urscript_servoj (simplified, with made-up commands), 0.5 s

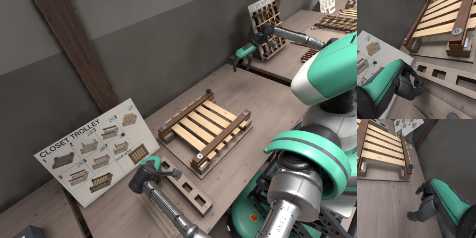R joints 110 68 -76 101 107 -72 -19, 546 -240 201, -1 0 -100, 60 80 0, 38, tips 15 9 125, 15 79 126, 6 43 74, -10 40 66, -21 39 60. L joints 78 103 -66 101 123 -60 -50, 452 470 97, 0 1 -100, -76 65 0, 14, tips 15 -26 124, 16 -65 125, 7 -44 63, -10 -42 56, -22 -42 51. Torso joints 139. Base. Camera 127 580 758, 54 -41 -73, -69 -72 -10
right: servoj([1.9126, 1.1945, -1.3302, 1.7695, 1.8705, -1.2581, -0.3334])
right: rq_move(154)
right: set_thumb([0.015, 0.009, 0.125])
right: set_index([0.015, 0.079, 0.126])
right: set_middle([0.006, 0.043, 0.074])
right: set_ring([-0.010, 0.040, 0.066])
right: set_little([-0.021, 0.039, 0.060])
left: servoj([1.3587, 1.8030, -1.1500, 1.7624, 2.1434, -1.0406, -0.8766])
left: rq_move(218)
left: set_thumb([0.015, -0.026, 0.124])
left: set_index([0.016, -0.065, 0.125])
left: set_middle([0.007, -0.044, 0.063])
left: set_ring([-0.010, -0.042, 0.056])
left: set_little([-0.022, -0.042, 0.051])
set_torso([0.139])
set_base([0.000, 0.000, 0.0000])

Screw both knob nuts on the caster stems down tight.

right: servoj([1.8752, 0.7547, -1.3521, 1.4684, 1.9212, -1.2620, -0.5797])
right: rq_move(178)
right: set_thumb([0.015, 0.016, 0.124])
right: set_index([0.015, 0.075, 0.126])
right: set_middle([0.006, 0.044, 0.074])
right: set_ring([-0.010, 0.040, 0.065])
right: set_little([-0.021, 0.040, 0.060])
left: servoj([1.2680, 1.6507, -0.9164, 2.0045, 1.4151, -1.0255, 0.3814])
left: rq_move(254)
left: set_thumb([0.016, -0.040, 0.120])
left: set_index([0.017, -0.051, 0.121])
left: set_ring([-0.010, -0.042, 0.057])
left: set_little([-0.021, -0.042, 0.051])
set_torso([0.140])
set_base([0.000, 0.000, -0.0004])
